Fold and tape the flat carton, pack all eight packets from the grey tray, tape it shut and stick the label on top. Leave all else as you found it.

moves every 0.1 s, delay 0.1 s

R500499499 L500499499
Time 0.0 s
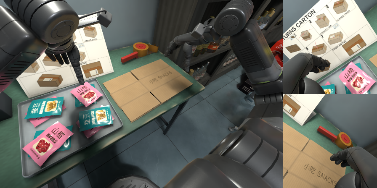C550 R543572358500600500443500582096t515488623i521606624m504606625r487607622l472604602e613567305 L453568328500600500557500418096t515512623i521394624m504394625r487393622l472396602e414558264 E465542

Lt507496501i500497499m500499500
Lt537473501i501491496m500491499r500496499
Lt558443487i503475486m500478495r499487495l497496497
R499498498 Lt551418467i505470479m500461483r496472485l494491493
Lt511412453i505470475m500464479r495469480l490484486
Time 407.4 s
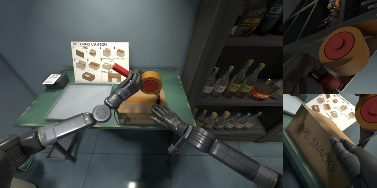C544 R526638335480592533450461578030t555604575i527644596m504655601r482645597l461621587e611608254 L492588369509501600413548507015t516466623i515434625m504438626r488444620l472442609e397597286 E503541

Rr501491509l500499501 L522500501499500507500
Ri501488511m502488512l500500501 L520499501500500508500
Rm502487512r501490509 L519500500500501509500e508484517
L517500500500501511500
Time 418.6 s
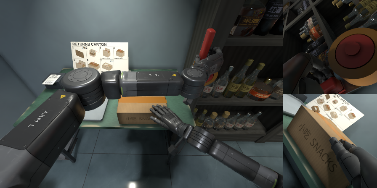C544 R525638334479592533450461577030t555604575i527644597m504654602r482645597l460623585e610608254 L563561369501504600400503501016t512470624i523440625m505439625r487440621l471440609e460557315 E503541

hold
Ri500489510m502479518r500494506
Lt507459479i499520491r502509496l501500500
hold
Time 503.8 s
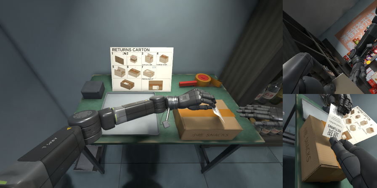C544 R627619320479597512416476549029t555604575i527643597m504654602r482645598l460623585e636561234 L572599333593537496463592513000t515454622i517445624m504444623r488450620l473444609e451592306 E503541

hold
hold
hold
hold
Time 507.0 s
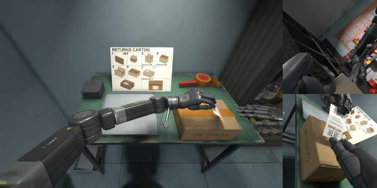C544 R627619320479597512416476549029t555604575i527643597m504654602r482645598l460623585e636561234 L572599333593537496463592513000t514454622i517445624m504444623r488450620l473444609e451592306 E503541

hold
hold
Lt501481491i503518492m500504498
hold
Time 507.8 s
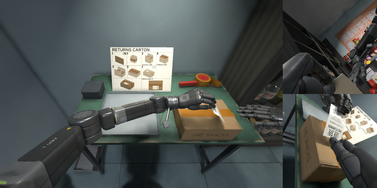C544 R627619320479597512416476549029t555604575i527643597m504654602r482645598l460623585e636561234 L572599333593537496463592513000t514454622i516445625m504444624r488450620l473444609e451592306 E503541

hold
hold
hold
hold
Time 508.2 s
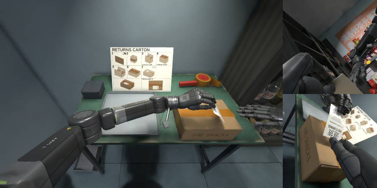C544 R627619320479597512416476549029t555604575i527643597m504654602r482645598l460623585e636561234 L572599333593537496463592513000t514454622i516445625m504444624r488450620l473444609e451592306 E503541

hold
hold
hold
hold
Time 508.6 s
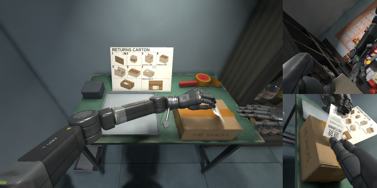C544 R627619320479597512416476549029t555604575i527643597m504654602r482645598l460623585e636561234 L572599333593537496463592513000t514454622i516445625m504444624r488450620l473444609e451592306 E503541

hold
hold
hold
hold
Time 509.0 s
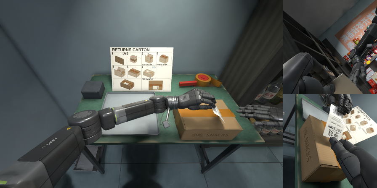C544 R627619320479597512416476549029t555604575i527643597m504654602r482645598l460623585e636561234 L572599333593537496463592513000t514454622i516445625m504444624r488450620l473444609e451592306 E503541

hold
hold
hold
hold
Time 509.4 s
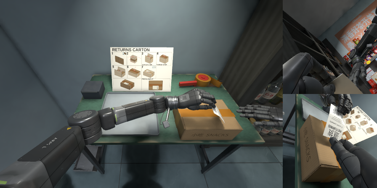C544 R627619320479597512416476549029t555604575i527643597m504654602r482645598l460623585e636561234 L572599333593537497463592513000t514454622i516445625m504444624r488450620l473444609e451592306 E503541

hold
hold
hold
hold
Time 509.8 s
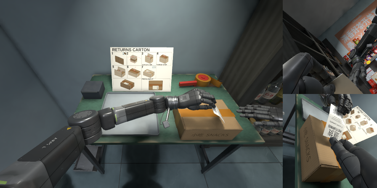C544 R627619320479597512416476549029t555604575i527643597m504654602r482645598l460623585e636561234 L572599333593537497463592513000t514454622i516445625m504444624r488450620l473444609e451592306 E503541

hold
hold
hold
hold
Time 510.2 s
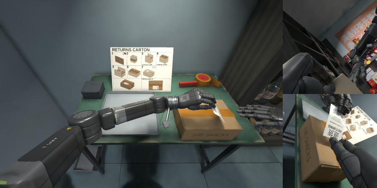C544 R627619320479597512416476549029t555604575i527643597m504654602r482645598l460623585e636561234 L572599333593537496463592513000t514454622i516445625m504444624r488450620l473444609e451592306 E503541

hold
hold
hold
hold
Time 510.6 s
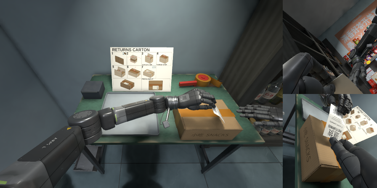C544 R627619320479597512416476549029t555604575i527643597m504654602r482645598l460623585e636561234 L572599333593537496463592513000t514454622i516445625m504444624r488450620l473444609e451592306 E503541

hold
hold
L503508498
L507517498500501500500
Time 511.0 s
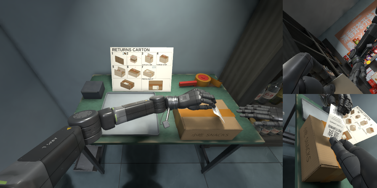C544 R627619320479597512416476549029t555604575i527643597m504654602r482645598l460623585e636561234 L572599333593537497463592513000t514454622i516445625m504444624r488450620l473444609e452593306 E503541

L507521498500502501500
L504518498501502502500
L499516498501501504500
L495514499500500506500
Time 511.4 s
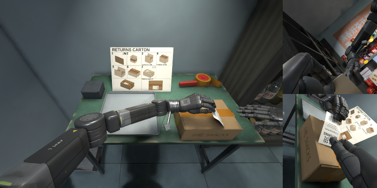C544 R627619320479597512416476549029t555604575i527643597m504654602r482645598l460623585e636561234 L574608333592539495462591515000t514454622i516445625m504444624r488450620l473444609e456594304 E503541

L492512500500500508500
L492512499500500508500
L493511499500500509500
L494510499500500510500
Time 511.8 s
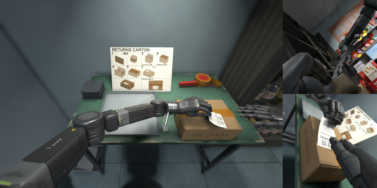C544 R627619320479597512416476549029t555604575i527643597m504654602r482645598l460623585e636561234 L572613333588548495454587515000t514454622i516445625m504444624r488450620l473444609e454593305 E503541

L495509500500500511500
L496508499500500510500
L497505499500500507500
hold
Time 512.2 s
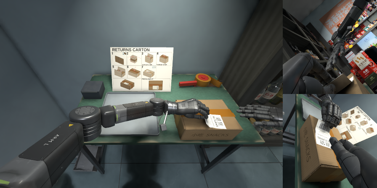C544 R627619320479597512416476549029t555604575i527643597m504654602r482645598l460623585e636561234 L570618333579561495441579514000t514454622i516444625m504444624r488449620l473444609e452587308 E503541

hold
hold
hold
hold
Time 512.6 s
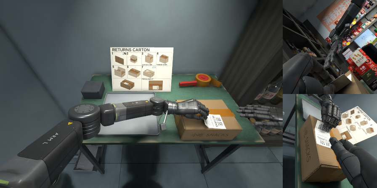C544 R627619320479597512416476549029t555604575i527643597m504654602r482645598l460623585e636561234 L570618333578562495439578514000t514454622i516445625m504444623r487449620l473444609e452587309 E503541

hold
hold
hold
hold
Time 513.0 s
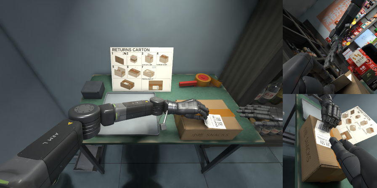C544 R627619320479597512416476549029t555604575i527643597m504654602r482645598l460623585e636561234 L570618333578562495439578514000t514454622i516445625m504444623r487449620l473444609e452587309 E503541

hold
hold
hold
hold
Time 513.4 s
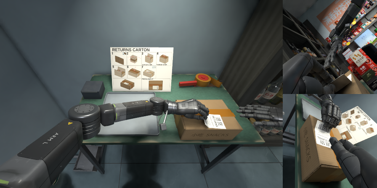C544 R627619320479597512416476549029t555604575i527643597m504654602r482645598l460623585e636561234 L570618333578562495439578514000t514454622i516445625m504444623r487449620l473444609e452587309 E503541

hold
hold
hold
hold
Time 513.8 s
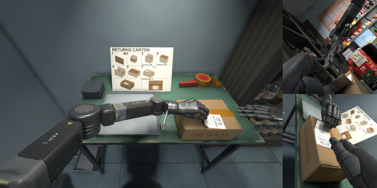C544 R627619320479597512416476549029t555604575i527643597m504654602r482645598l460623585e636561234 L570618333578562495439578514000t514454622i516445625m504444623r487449620l473444609e452587309 E503541

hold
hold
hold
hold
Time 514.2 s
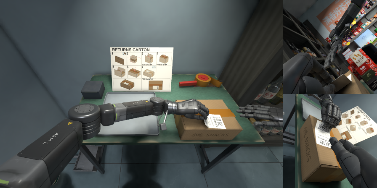C544 R627619320479597512416476549029t555604575i527643597m504654602r482645598l460623585e636561234 L570618333578562495439578514000t514454622i516445625m504444623r487449620l473444609e452587309 E503541

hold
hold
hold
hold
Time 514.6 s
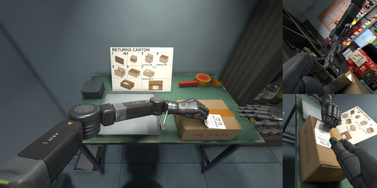C544 R627619320479597512416476549029t555604575i527643597m504654602r482645598l460623585e636561234 L570618333578562495439578514000t514454622i516445625m504444623r487449620l473444609e452587309 E503541

Lt502480490i503517492
hold
hold
hold
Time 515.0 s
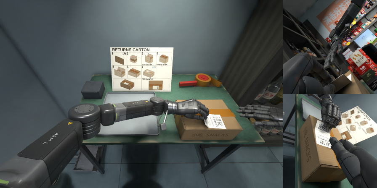C544 R627619320479597512416476549029t555604575i527643597m504654602r482645598l460623585e636561234 L570618333578562495439578514000t514454622i516444624m504444623r487449620l473444609e452587309 E503541

hold
hold
hold
hold
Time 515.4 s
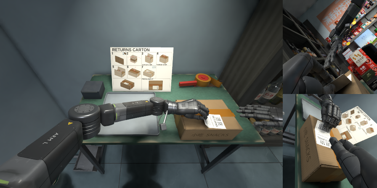C544 R627619320479597512416476549029t555604575i527643597m504654602r482645598l460623585e636561234 L570618333578562495439578514000t514454622i516444624m504444623r487449620l473444609e452587309 E503541

hold
hold
hold
hold
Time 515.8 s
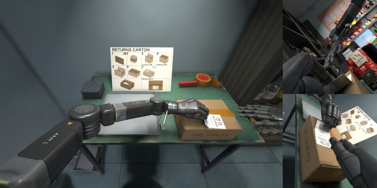C544 R627619320479597512416476549029t555604575i527643597m504654602r482645598l460623585e636561234 L570618333578562495439578514000t514454622i516444624m504444623r487449620l473444609e452587309 E503541

hold
hold
hold
hold
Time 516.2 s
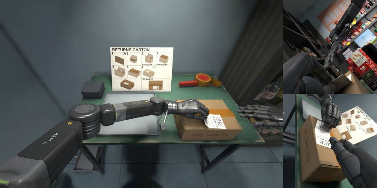C544 R627619320479597512416476549029t555604575i527643597m504654602r482645598l460623585e636561234 L570618333578562495439578514000t514454622i516444624m504444623r487449620l473444609e452587309 E503541

hold
hold
Lt503480490r500501500
hold
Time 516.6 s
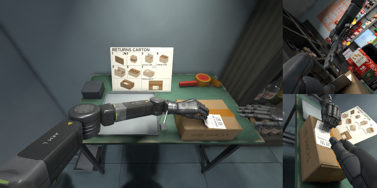C544 R627619320479597512416476549029t555604575i527643597m504654602r482645598l460623585e636561234 L570618333578562495439578514000t514454622i516444624m504444623r487449620l473444609e452587309 E503541

hold
hold
hold
hold
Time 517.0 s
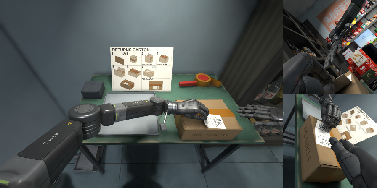C544 R627619320479597512416476549029t555604575i527643597m504654602r482645598l460623585e636561234 L570618333578562495439578514000t514454622i516444624m504444623r487448621l473444609e452587309 E503541

hold
hold
hold
hold
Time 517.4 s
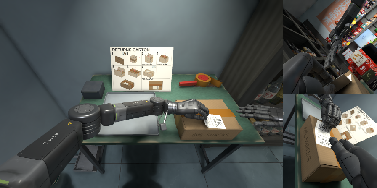C544 R627619320479597512416476549029t555604575i527643597m504654602r482645598l460623585e636561234 L570618333578562495439578514000t514454622i516444624m504444623r487448621l473444609e452587309 E503541

hold
hold
hold
hold
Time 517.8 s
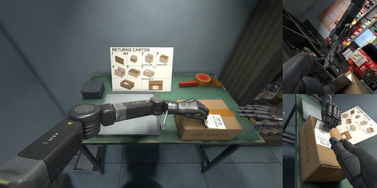C544 R627619320479597512416476549029t555604575i527643597m504654602r482645598l460623585e636561234 L570618333578562495439578514000t514454622i516444624m504444623r487448621l473444609e452587309 E503541

hold
hold
L499499499500497500500
L499498498500495500500
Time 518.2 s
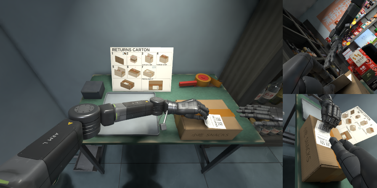C544 R627619320479597512416476549029t555604575i527643597m504654602r482645598l460623585e636561234 L570618333578562495439578514000t514454622i516444624m504444623r487448621l473444609e452587309 E503541

L499498498500494500500
L499498498500494500500t504480490r500502499
hold
hold
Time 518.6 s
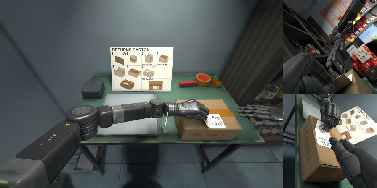C544 R627619320479597512416476549029t555604575i527643597m504654602r482645598l460623585e636561234 L570618333579562501438578510000t514454622i516444624m504444623r487449621l473444609e449589308 E503541

hold
hold
hold
hold
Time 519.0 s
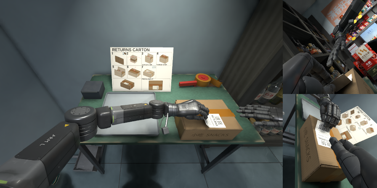C544 R627619320479597512416476549029t555604575i527643597m504654602r482645598l460623585e636561234 L570618333579562501438578509000t514454622i516444624m504444623r487449620l473444609e448589308 E503541

L498498498
hold
hold
Lt502480490r501501500
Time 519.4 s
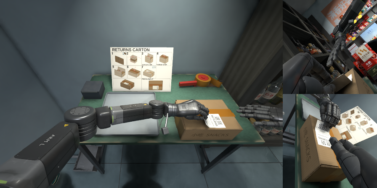C544 R627619320479597512416476549029t555604575i527643597m504654602r482645598l460623585e636561234 L570618332578562501438578509000t514454622i516444624m504444623r487449620l473444609e448589308 E503541

hold
hold
hold
hold
